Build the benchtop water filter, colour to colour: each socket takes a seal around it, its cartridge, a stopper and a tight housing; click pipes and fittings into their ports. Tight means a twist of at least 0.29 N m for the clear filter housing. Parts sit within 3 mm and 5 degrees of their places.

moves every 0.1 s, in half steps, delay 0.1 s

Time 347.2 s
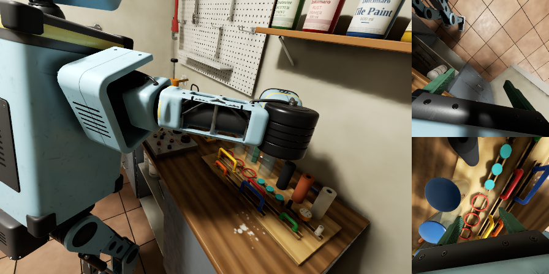C531 R562613403500600500465500406080e544543330 L329591476500600500410500543110e274568432

R499566502
R498566500e505502521
R499562502
R500548502
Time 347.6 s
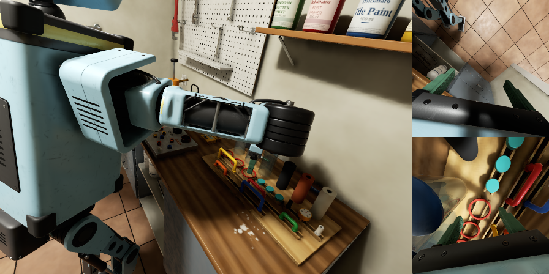C531 R562628403500600499464500407080e545544334 L329591476500600500410500543110e274569432

R498532500
R500516500
R500506500500500500467
hold
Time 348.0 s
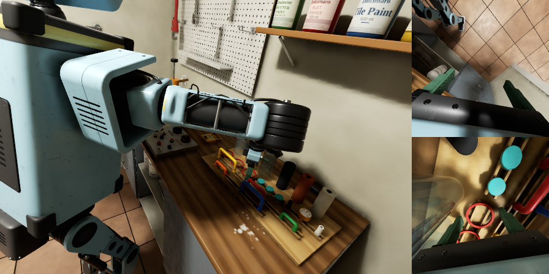C531 R562634403500600500464500407080e545545336 L329591476500600500410500543110e274569432

hold
hold
R500496500
R500482500
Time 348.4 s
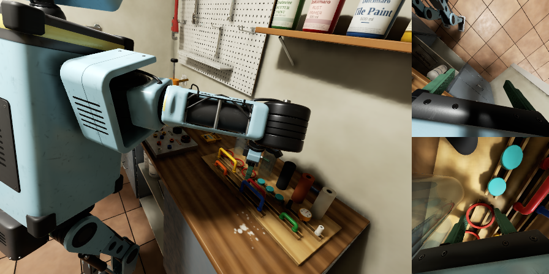C531 R562634403500600500464500407060e545545336 L329591476500600500410500543110e274569432

R500464500
R500440500
R498422500
R495430503
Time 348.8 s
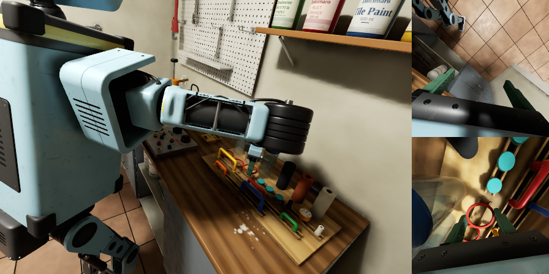C531 R562622404501600500464500407060e544543331 L329591476500600500410500543110e274569432

R486450512
R470464528
R450474548
R430488565e509480560
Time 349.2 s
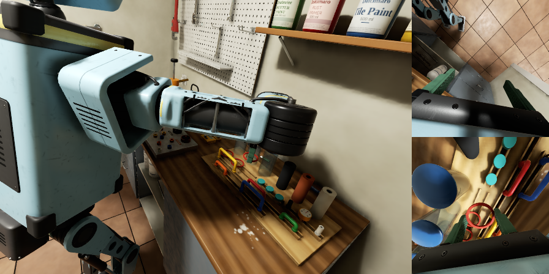C531 R557613408501600500464500407060e545542334 L329591476500600500410500543110e274569432

R417502579
R412508584
R409512581
R410508583
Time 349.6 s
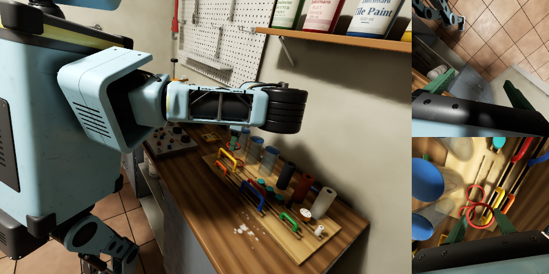C531 R539614425501600499464500407060e546538354 L329591477500600500410500543110e274568432

R412508582e487488602
R412508582e479488604
R412508582e471496604
R412508582e464502602
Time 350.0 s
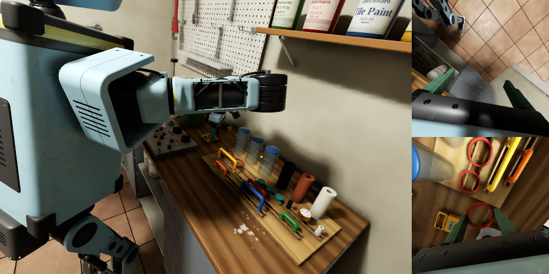C531 R519615443501600499464500407060e541536377 L329591476500600500410500543110e274569432

R412508582e455504600
R412508582e449508598
R412508582e441510593
R411512581e433514592
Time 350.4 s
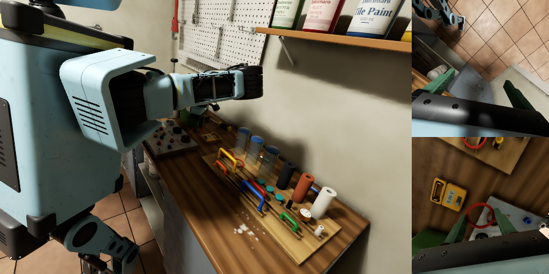C531 R499617462501600499464500407060e530538399 L329591476500600500410500543110e274569432

R412506582e427512585
R412508582
R413510580
R417508579500500500500
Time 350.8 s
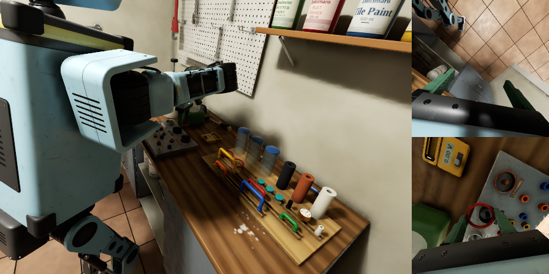C531 R479619480501600499464500407060e512542417 L329591476500600500410500543110e274569432

R423508571
R443506552
R467502531
R487500516
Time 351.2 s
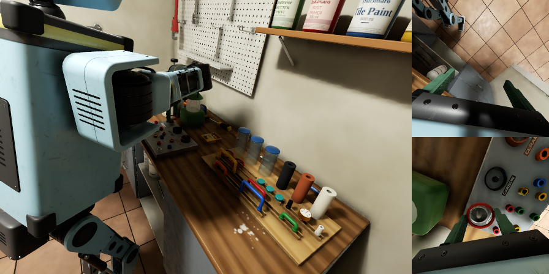C531 R464621493501600499464499407060e495546427 L328591477500600500410500543110e274569432

hold
hold
hold
hold
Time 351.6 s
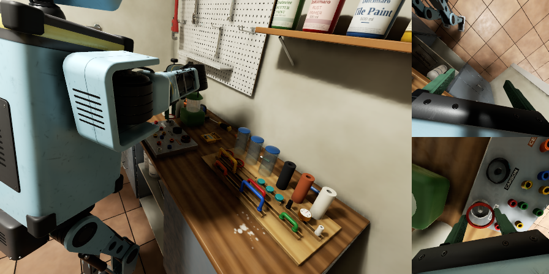C531 R463621494501600499464500407060e495546427 L329591476500600500410500543110e274569432

hold
hold
R502500500
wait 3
R500502500
R500508500
R500512500
R500512500
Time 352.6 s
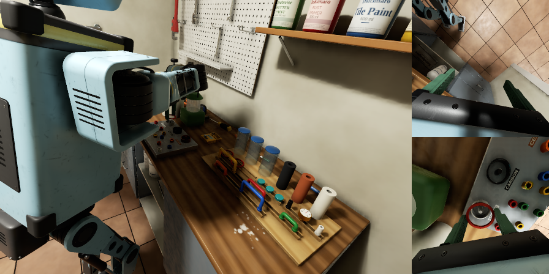C531 R464622494501600499464500407060e494547427 L329591476500600500410500543110e274569432

R500510500
R500510500
R498512500
R498512500
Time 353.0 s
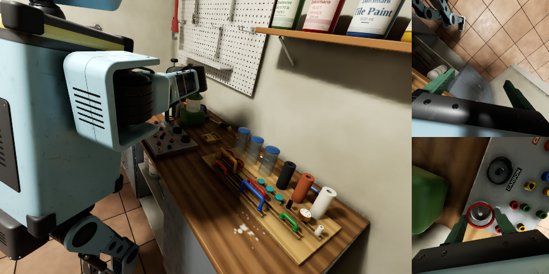C531 R464624494501600499464500407060e494549427 L329591476500600500410500543110e274569432

R500510500
R502510500
R500512498
R500512498
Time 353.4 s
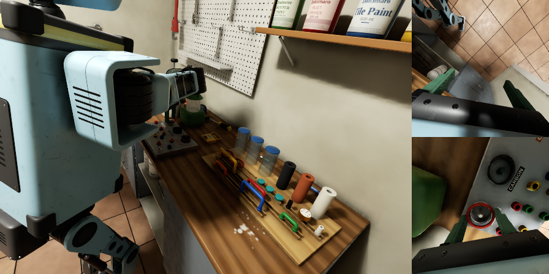C531 R464627494501600499464500407060e494550427 L329591476500600500410500543110e274569432

R500512500
R500512502
R500516500
R500520500
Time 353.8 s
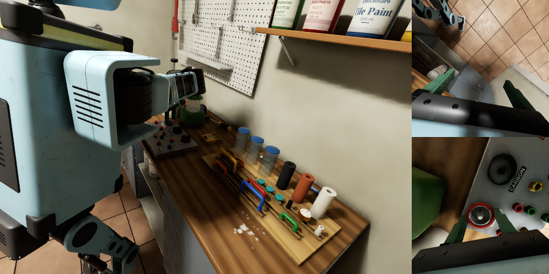C531 R463628494501600500464500407060e493551427 L329591476500600500410500543110e274568432

R500524500
R500526500
R500524500
R500524500
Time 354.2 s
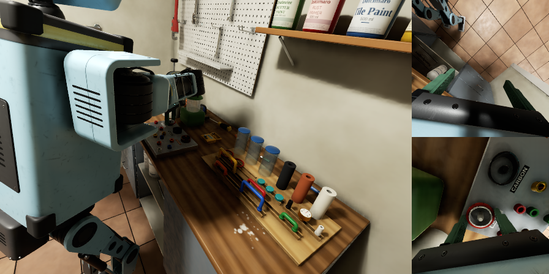C531 R463630494501600500464500407060e492552427 L329591476500600500410500543110e274569432

R500526498
R500526498
R500524500
R500530500
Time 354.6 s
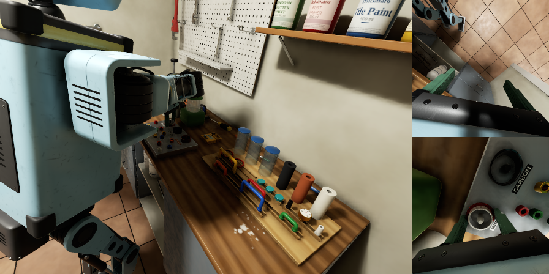C531 R463632494501600500464500407060e492553427 L329591476500600500410500543110e274568432

R501502504
R500502500
hold
hold
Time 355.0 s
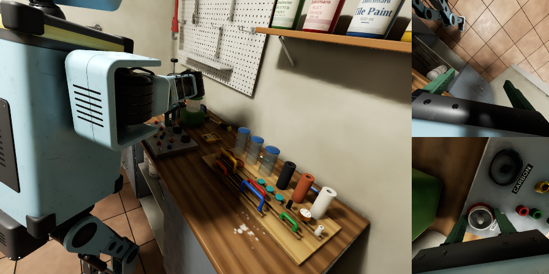C531 R463632494501600500464500407060e493553427 L329591477500600500410500543110e274569432

hold
hold
R500502500500500500520
hold
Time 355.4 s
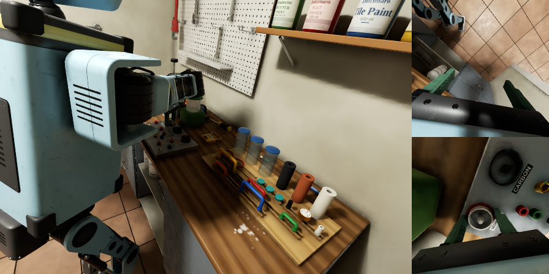C531 R463632494501600500464500407061e493553427 L329590476500600500410500543110e274569432

hold
hold
hold
R500492498
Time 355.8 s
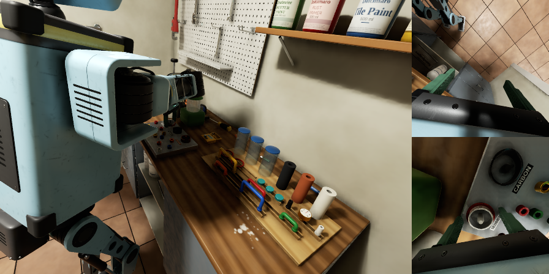C531 R463632494501600500464500407080e493553427 L329591476500600500410500543110e274569432

R500476500
R502458500500498500500
R503448497
R512454491500494500500
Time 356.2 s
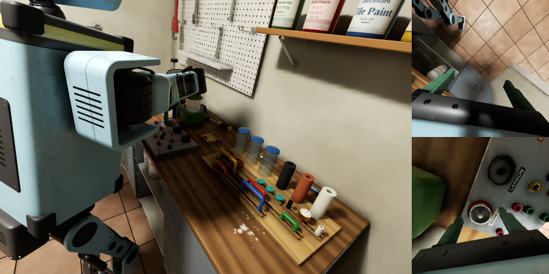C531 R464622494501600500466500406080e495548427 L329590476500600500410500543110e274569432

R523470484500486498500
R538486472498478499500
R556494459497470497494
R573498446499460496500
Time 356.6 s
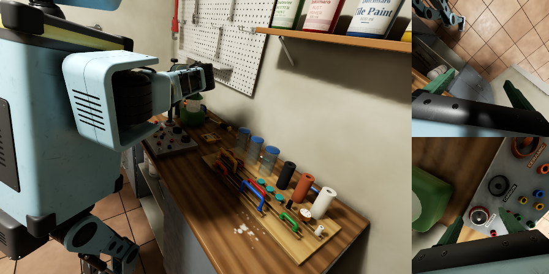C531 R474619487503600499485499401074e505544422 L329591477501600500410500543110e274569432

R588500434500450494500
R599502427500444494500
R599504425500442494500
R599504427502444491500e574482417
